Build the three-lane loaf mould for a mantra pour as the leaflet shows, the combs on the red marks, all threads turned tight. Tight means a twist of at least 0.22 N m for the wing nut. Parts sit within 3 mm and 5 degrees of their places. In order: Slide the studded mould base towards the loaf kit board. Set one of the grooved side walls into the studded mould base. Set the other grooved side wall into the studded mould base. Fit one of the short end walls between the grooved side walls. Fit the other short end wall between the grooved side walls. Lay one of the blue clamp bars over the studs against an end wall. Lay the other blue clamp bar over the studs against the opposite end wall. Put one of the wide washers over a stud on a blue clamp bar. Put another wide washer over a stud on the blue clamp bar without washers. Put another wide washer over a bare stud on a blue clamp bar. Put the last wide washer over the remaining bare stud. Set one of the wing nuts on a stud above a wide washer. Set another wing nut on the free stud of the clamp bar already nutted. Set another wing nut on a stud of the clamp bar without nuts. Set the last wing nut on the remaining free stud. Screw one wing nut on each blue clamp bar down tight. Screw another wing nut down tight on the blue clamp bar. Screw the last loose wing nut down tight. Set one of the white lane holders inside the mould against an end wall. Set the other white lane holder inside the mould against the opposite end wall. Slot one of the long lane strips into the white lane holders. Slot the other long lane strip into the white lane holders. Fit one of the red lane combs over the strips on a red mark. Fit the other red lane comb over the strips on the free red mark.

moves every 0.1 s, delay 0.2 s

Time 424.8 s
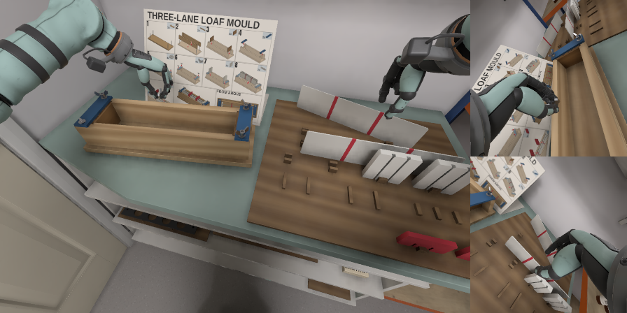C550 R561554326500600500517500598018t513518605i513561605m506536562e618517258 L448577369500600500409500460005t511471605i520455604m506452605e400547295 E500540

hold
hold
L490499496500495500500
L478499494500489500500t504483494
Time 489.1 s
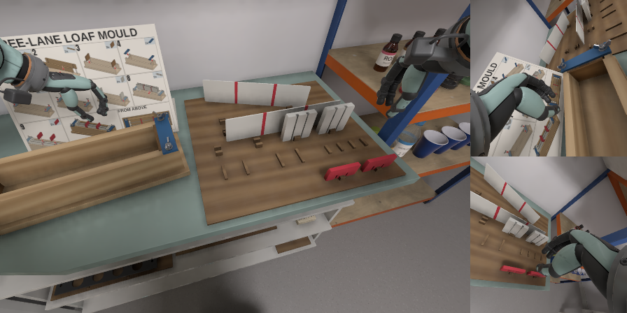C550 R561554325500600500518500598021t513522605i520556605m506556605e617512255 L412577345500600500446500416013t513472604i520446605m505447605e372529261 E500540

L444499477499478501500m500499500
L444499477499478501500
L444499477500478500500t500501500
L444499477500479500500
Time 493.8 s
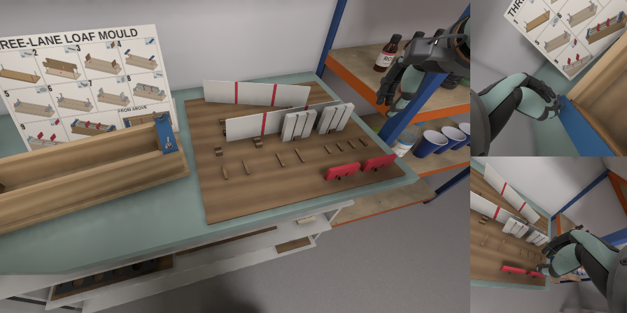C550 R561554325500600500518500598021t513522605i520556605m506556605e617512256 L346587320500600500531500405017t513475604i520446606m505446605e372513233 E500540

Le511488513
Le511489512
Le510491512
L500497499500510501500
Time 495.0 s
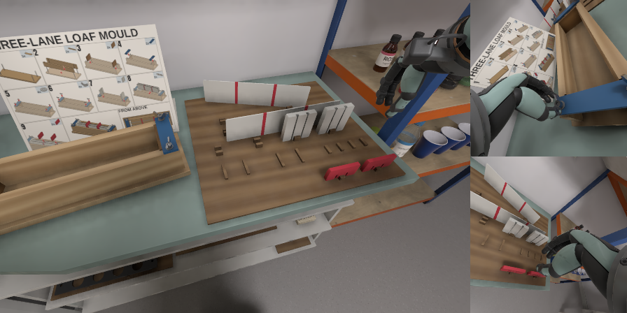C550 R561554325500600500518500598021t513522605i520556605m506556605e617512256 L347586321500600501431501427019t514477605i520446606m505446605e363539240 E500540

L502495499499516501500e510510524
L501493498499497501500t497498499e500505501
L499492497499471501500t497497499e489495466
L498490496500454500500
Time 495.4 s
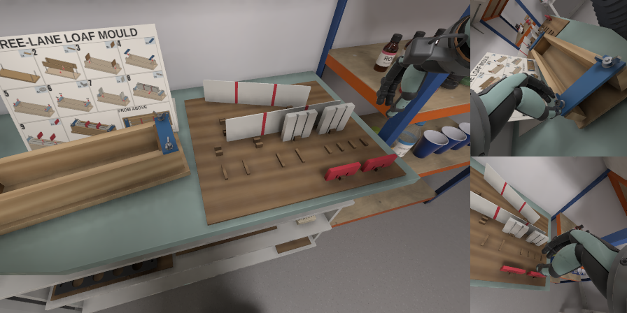C550 R561554325500600500518500598021t513522605i520556605m506556605e617512255 L347586321500600501409500457019t514477605i520446606m505446605e366550255 E500540

L499491496501458500500
L501493497500468500500t501500500
L501495499500472500500e502474479
L502497500500473500500e501489480
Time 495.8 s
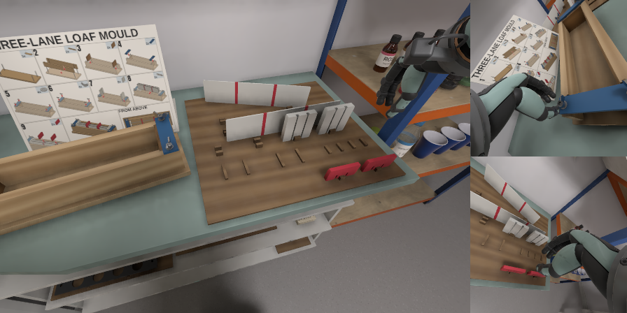C549 R562554325500600500518500598021t513522605i520556605m506556605e617512256 L346583321499600500451500413016t511475604i520446606m505446605e363539236 E500540

L502498498500464500500t501501500
L500496496500451500500
L500494496501444501500
L502495497501442501500
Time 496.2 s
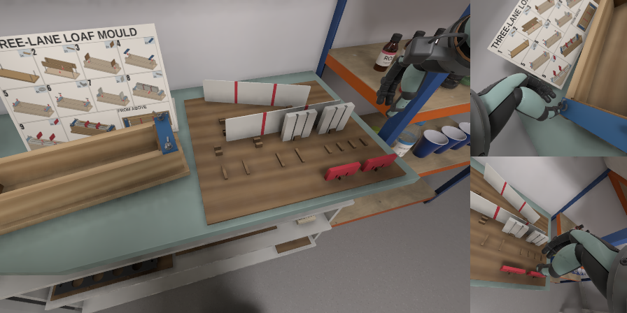C550 R561554325500600499518501598021t513522605i520556605m506556605e617512256 L347583320500600498496498400017t512475604i520446606m505446605e363536228 E500540

L503497499501441500500
L502498500500440501500
L501498499499440501500
L501497498499441501500
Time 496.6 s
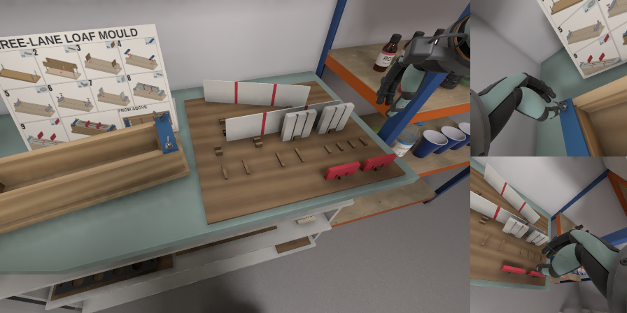C550 R561554325500600500518500598021t513522605i520556605m506556605e617512256 L347582320501600499574499433017t513476604i520446606m505446605e363532228 E500540

L502497498499441501500
L502497498499441501500
L502497499499447501500
L502498500499457501500e530502545
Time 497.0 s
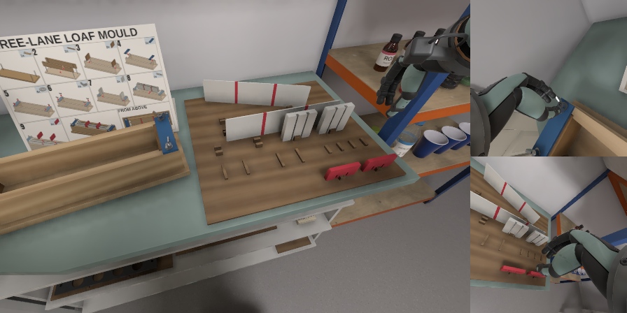C550 R561554325500600500518500598021t513522605i520556605m506556605e617512256 L347582319502600500596499527017t513476604i520446606m505446605e377517253 E500540

L501504500500473501500
L500511499
L500509498500498500500
hold
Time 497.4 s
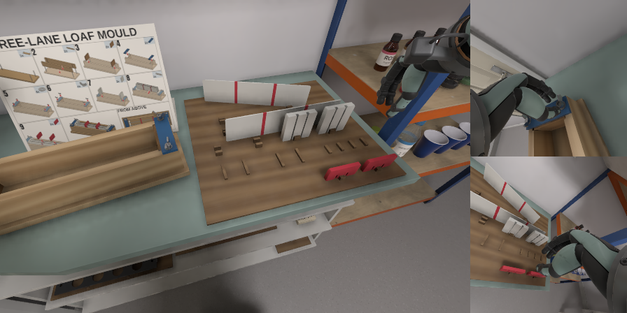C550 R561554325500600500518500598021t513522605i520556605m506556605e617512255 L348584319501600500576500565017t513476604i520446606m505446605e384518265 E500540

L501499498
L501498499
L500498499500501500500
L499498498500518501500
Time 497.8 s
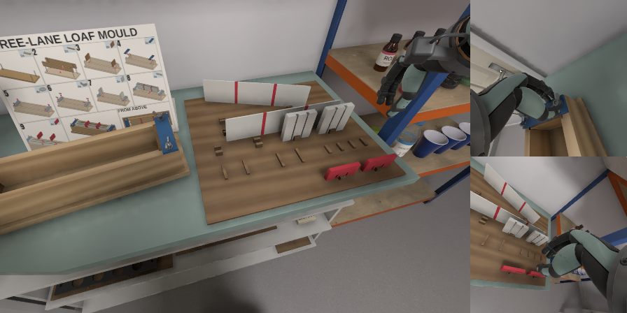C550 R561554325500600500518500598021t513522605i520556605m506556605e617512256 L348587319501600499576500565017t513476604i520446606m505446605e385519266 E500540

L498498497501542501500
L498498497501555500500
L499498498501559500500
L499498499501559500500
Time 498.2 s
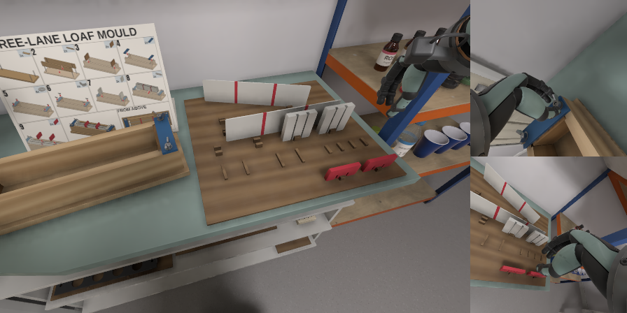C550 R561554325500600499518501598021t513522605i520556605m506556605e617512255 L347586319500600500596500529018t513476604i520446606m505446605e379517257 E500540

L499499500500558499500t498499500i500501499
L499499500500559499500e483528458
L499498500501559500500t497499500
L499498499501557500500
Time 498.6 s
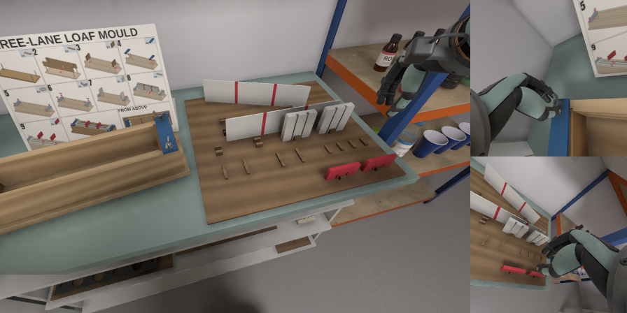C550 R561554325500600500518500598021t513522605i520556605m506556605e617512256 L347587320501600499575499434018t513476604i520445605m505446605e365530230 E500540

L499498500501554500500e496515495
L499498500501548499500
L499498500500539499500e500504514
L500498500500533499500i500502500
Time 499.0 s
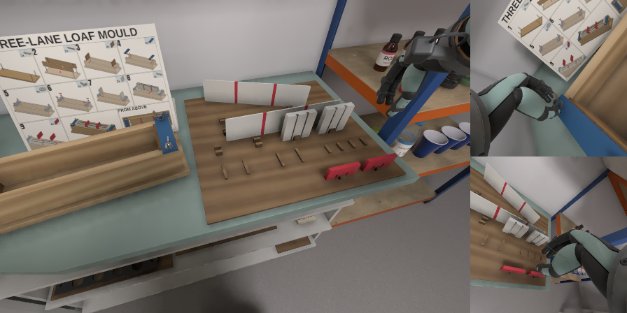C550 R561554325500600500518500598021t513522605i520556605m506556605e617512256 L346587320500600499512499401018t513476605i520445605m505446605e362535225 E500540

L499497499501531499500e500506520
L498496499501534500500e497531524
Re500500501 L500497499500539500500e500550535
L502499500499541500500
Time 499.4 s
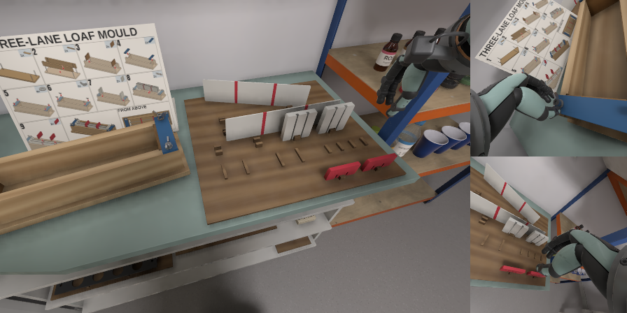C550 R561554325500600500518500598021t513522605i520556605m506556605e617512256 L346586320500600501454501411017t513476605i520446605m505446605e362543234 E500540

L502500500499540500500t498498500
L503498500499536501500
L502495499500523501500
L501493498499505500500i500499500
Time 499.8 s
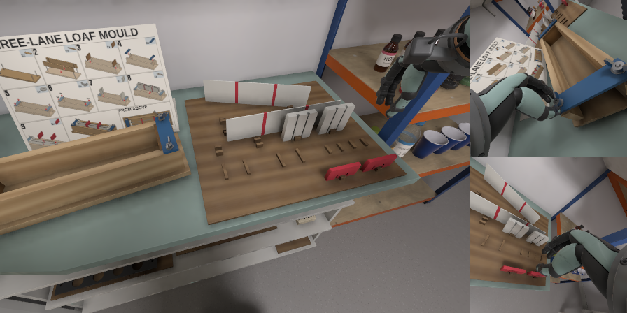C550 R562554325500600500518500598021t513522605i520556605m506556605e617512256 L347587321500600500412501452018t513476605i520447605m505446605e366554255 E500540

L499491496499479500500t499497499i500499500
L499491495499456500500e482495446
L500491495500446500500t500498499e485496440
L499490496500444500500t501501500e491492447
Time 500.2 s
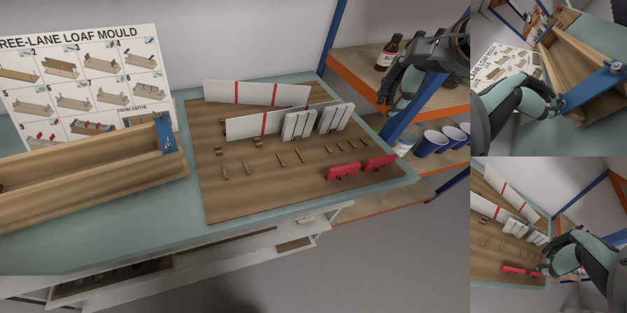C550 R561554325500600500518500598021t513522605i520556605m506556605e617512255 L347584321500600499427500431016t512475605i520446605m505446605e363552245 E500540

L499491496500442500500e496482456
L501495497501441501500e499478467
L502496498501442501500e502474481
L502498498501442500500e504473500
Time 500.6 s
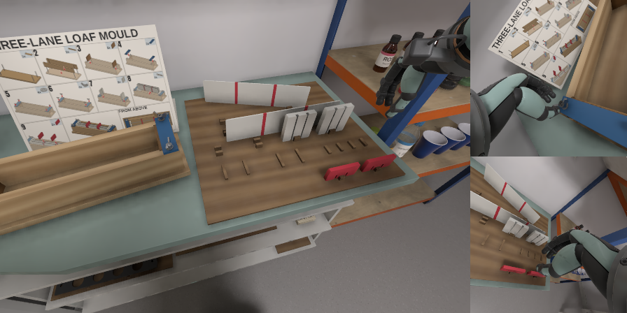C549 R561555326500600500518500598021t513522605i520556605m506556605e617512256 L346583320500600499507499400017t512475604i520446605m505446605e361546226 E500540

L502498498501442500500
L502498498501441500500
L501497498500440500500
L501497498499440501500
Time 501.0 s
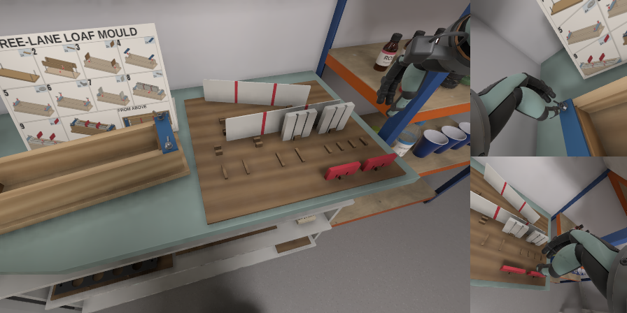C550 R561554325500600500518500598021t513522605i520556605m506556605e617512256 L347582319501600500581499441017t513475604i520446605m505446605e364531230 E500540

L501497498499440501500
L501496498500441501500e542473560
L501497499500447501500e537491553
L501500499500457500500
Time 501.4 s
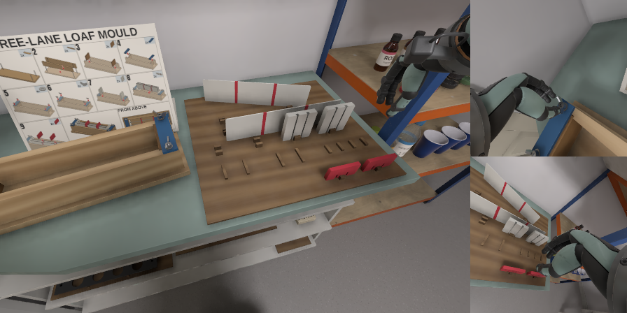C550 R561554325500600500518500598021t513522605i520556605m506556605e617512256 L347582319500600500596500527017t513475604i520446605m505446605e379514254 E500540

L501506499500473500500
L501511499
L500509499
hold
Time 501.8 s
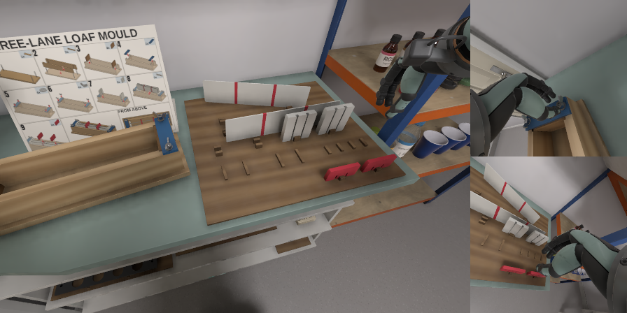C550 R561555325500600500518500598021t513522605i520556605m506556605e617512256 L348586319500600500576500565017t513475604i520446605m505446605e387517267 E500540

hold
hold
hold
L499498497500524500500
L499498497500549500500e468495454
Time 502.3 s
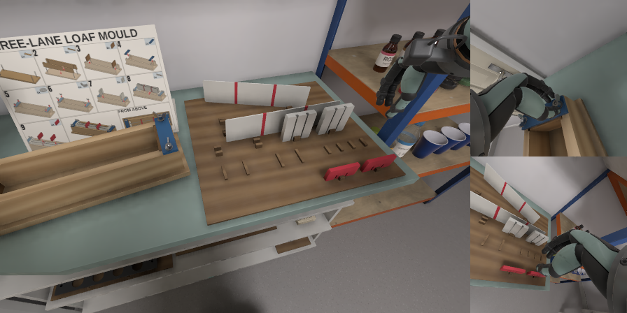C550 R561554325500600500518500598021t513522605i520556605m506556605e617512256 L347587320500600500576500565017t513475604i520446605m505446605e387517267 E500540

L500498497500558499500
L499499498500559499500
L499499499501559500500
L499499499501558500500i500501500
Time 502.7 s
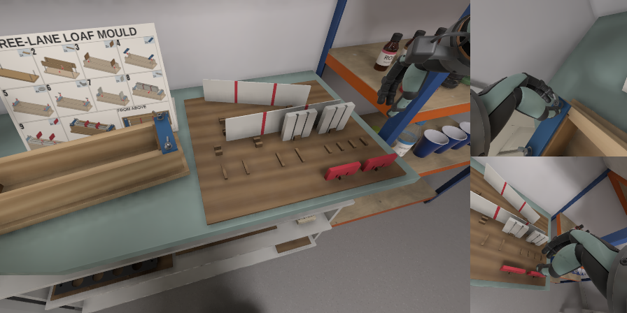C550 R561554325500600500518500598021t513522605i520556605m506556605e617512256 L347586319500600499599499488018t514476605i520445605m505446605e371519244 E500540

L499499500500558499500t498500500e482536459
L499499500500559499500i500502500
L499499499501557500500
L499499500501555500500
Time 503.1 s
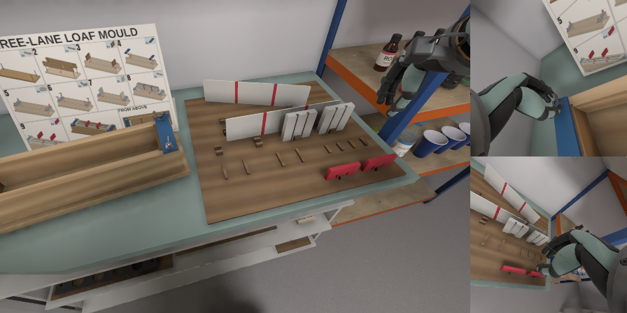C550 R561554325500600500518500598021t513522605i520556605m506556605e617512256 L347587320501600499553499415018t513476605i520445606m505446605e363536226 E500540

L499499500501553500500i500503499
L500498500501549500500t499499500
L500498500500547500500
Re500500501 L500497500500548500500e503530543
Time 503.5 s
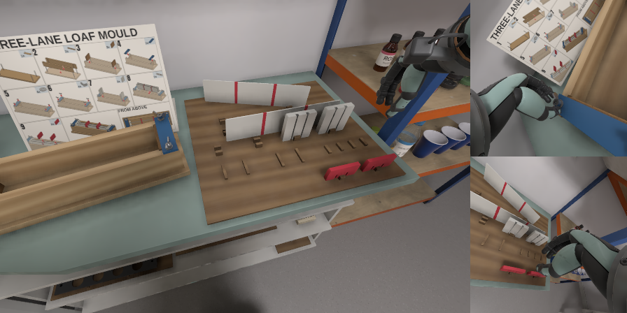C550 R561554325500600500518500598021t513522605i520556605m506556605e617512256 L346587320500600500485500401018t513476605i520446605m505446605e361542227 E500540

L502498500500549500500t498499499
L503499500500545500500
L503498499499537501500
L502495498499521501500
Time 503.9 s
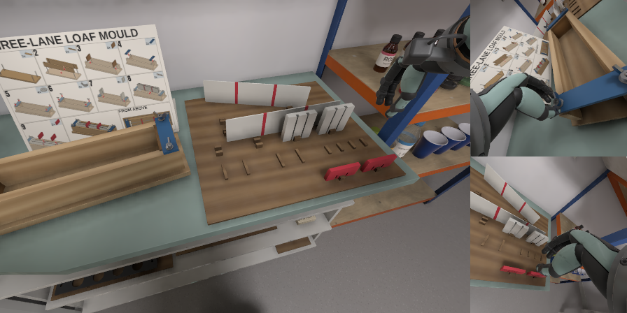C550 R561554325500600500518500598021t513522605i520556605m506556605e617513256 L347587321501600501424501436017t513476605i520447605m505446605e363552244 E500540

L501493498499503501500t498498500
L499491496499476501500i500499500
L498490495499452501500
L499491495499445500500e486483439
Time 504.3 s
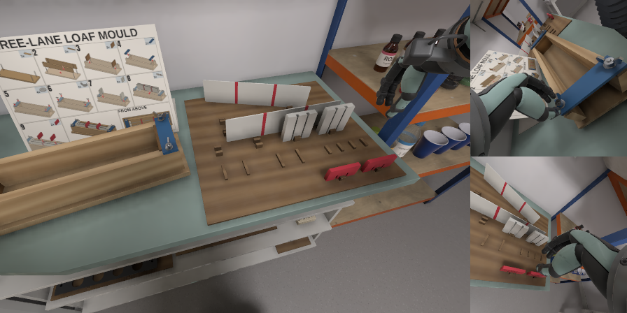C550 R561554325500600500518500598021t513522605i520556605m506556605e617513255 L347586321501600500413501451018t513477605i520447605m505446605e367553256 E500540

L501492496500446500500t501500500e494487451
L501493498501444501500e497485461
L501495499501442501500t501501500e500481472
L502496497501442500500
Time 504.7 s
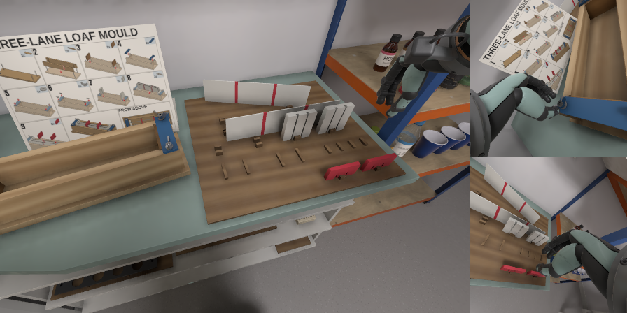C550 R562554325500600500518500598021t513522605i520556605m506556605e617513256 L346582320500600499487499401016t512475604i520446605m505446605e361545229 E500540

L502498497501442500500
L502498498501442500500
L502498498500441500500
L501498498500440500500
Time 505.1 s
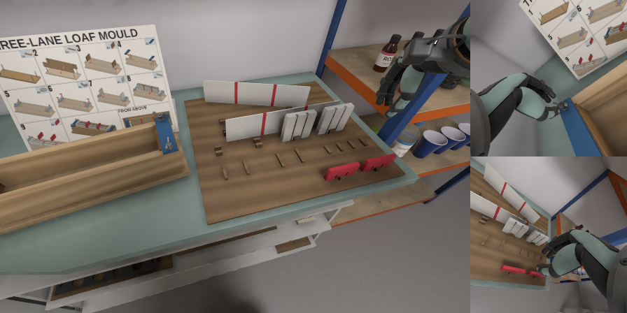C550 R561554325500600500518500598021t513522605i520556605m506556605e617513256 L347582320501600500568499427017t512475604i520446605m505446605e363534228 E500540

L501498498500441501500
L501497498499441501500e537464559
L501496498499441501500
L502498499499448501500e536494553
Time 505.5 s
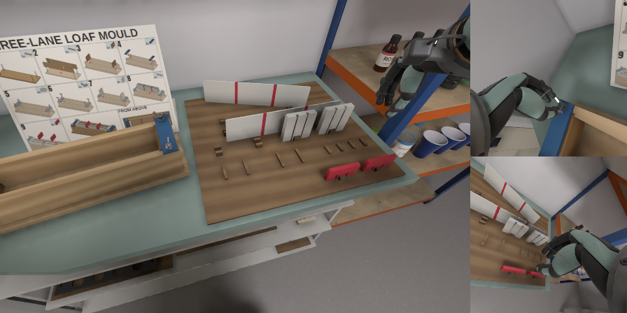C550 R561554325500600500518500598021t513522605i520556605m506556605e617513256 L347583319501600500600499507017t512475604i520446605m505446605e374517248 E500540

L502500500500458500500
L501506499500474500500
L500511498
L500508498
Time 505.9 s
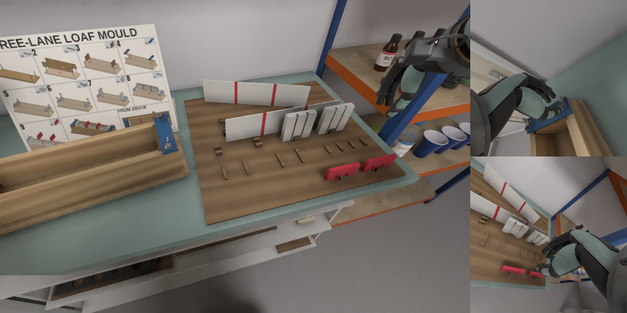C550 R561554325500600500518500598021t513522605i520556605m506556605e617512255 L348584319500600500576500564017t512475604i520446605m505446605e386517266 E500540

L500502498
hold
hold
L499498499500524500500
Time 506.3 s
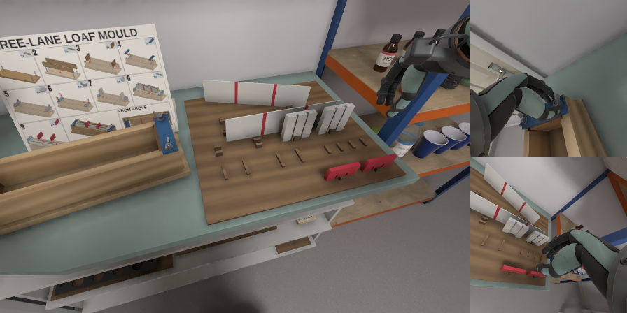C550 R561554325500600500518500598021t513522605i520556605m506556605e617513256 L348587319500600500576500565017t512475604i520446605m505446605e386518267 E500540

L498498498501549500500
L499497498501558499500e460508443
L499498498501559499500
L498498499501559500500i500501500
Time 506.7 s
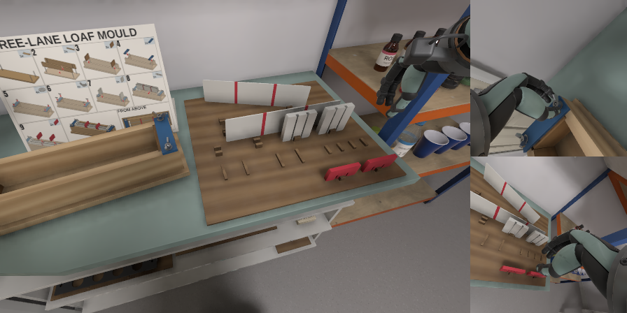C550 R561554325500600500518500598021t513522605i520556605m506556605e617512256 L347587319501600500599499512018t513476604i520445605m505446605e375518250 E500540

L499499500500559500500
L499499501500559500500
L499498500501558500500t499499500
L499498500501557500500t499499500
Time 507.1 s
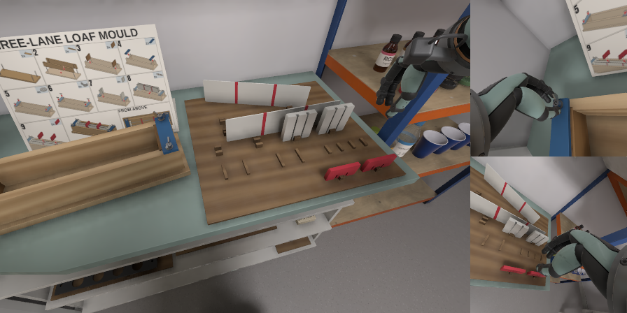C550 R561554325500600500518500598021t513522605i520556605m506556605e617513256 L347587320501600499571499429018t513476604i520445605m505446605e364531229 E500540

L499499500500556500500i500502500
L499499500500549500500
L500499500501541500500
L499498499500537500500t498498500
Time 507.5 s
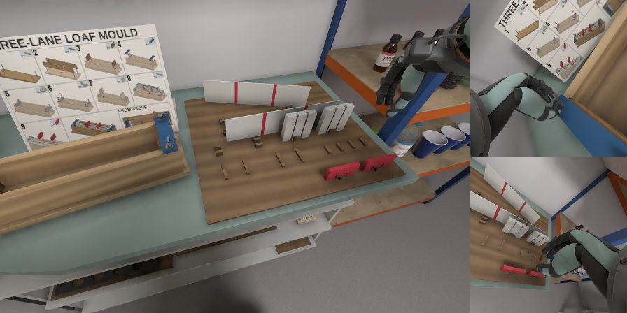C550 R561554325500600500518500598021t513522605i520556605m506556605e617513256 L346587320500600499505499400018t513476605i520446605m505446605e362538226 E500540

L499497498500539500500e499525528
Re500501501 L500497499500542500500e502543538
L501499500499543500500i500499500
L502499500499541501500
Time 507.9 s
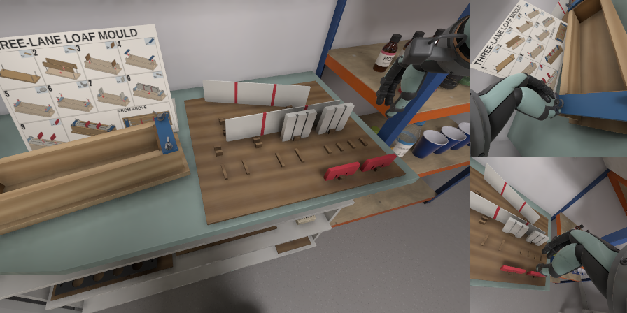C550 R561554325500600500518500598021t513522605i520556605m506556605e617513256 L346587321501600501441501419017t514476605i520446605m505446605e362549239 E500540

L502498499499536501500t497499499
L502495498499521501500
L500493497499503501500
L498491495499477501500t497497499
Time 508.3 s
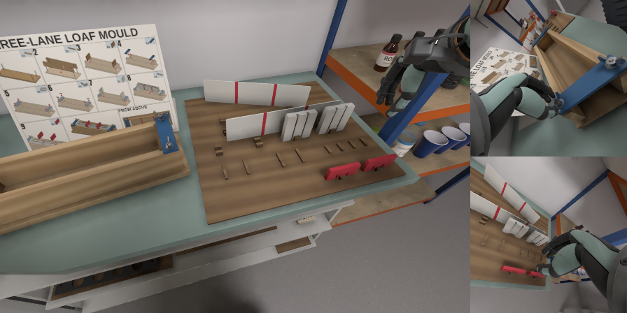C550 R561554325500600500518500598021t513522605i520556605m506556605e617513256 L347587322501600501410501456018t513476605i520446605m505446605e366554255 E500540

L497490494499455501500
L499491494499447500500t500498500e486484443
Re499500502 L500491496500446500500t502500500e493487451
L500492497500444500500t502501500e497484460
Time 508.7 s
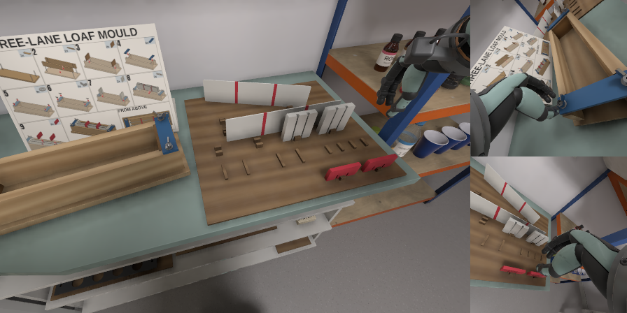C550 R561554325500600500518500598021t513522605i520556605m506556605e618513256 L346584321500600499445499416016t510474604i520446605m505446605e362549238 E500540

L501495498500442500500e500480470
L502497498501442501500
L502497497501442501500
L502498497501442500500
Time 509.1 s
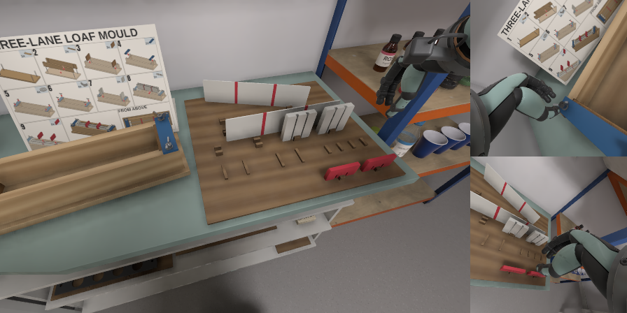C550 R561554325500600500518500598021t513522605i520556605m506556605e617513256 L346582320501600498518498402017t512475604i520446605m505446605e361543226 E500540

L501498498501441500500
L501498499500441500500
L501497499499441500500
L501497498499440501500e538462559
